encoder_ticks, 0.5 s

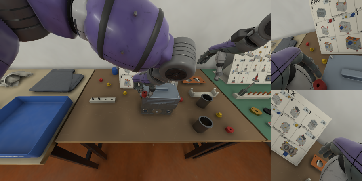R joints 138 73 -94 109 77 -71 39, 536 -318 1043, 0 0 -100, 100 0 0, 96, tips 15 -20 119, 21 113 120, 4 114 121, -12 115 117. L joints 146 3 -109 107 86 -93 142, 458 -38 978, 3 -4 -100, -75 -66 1, 30, tips 15 -24 124, 23 -69 126, 6 -69 125, -10 -40 66. Torso joints 383. Base. Head 0 45. Camera 182 0 1264, 71 0 -71, 0 -100 0
3624,2873,973,3291,2924,1235,2494,96,15,-20,119,21,113,120,4,114,121,-12,115,117,3713,2083,804,3264,3025,986,3659,30,15,-24,124,23,-69,126,6,-69,125,-10,-40,66,383,0,0,2048,2048,2560

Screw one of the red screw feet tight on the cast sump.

3622,2875,972,3293,2923,1236,2495,96,15,-19,119,21,113,119,4,113,121,-12,115,117,3579,1997,889,2998,3181,734,4011,29,15,-25,124,23,-68,125,6,-69,125,-10,-40,65,383,0,0,2048,2048,2558
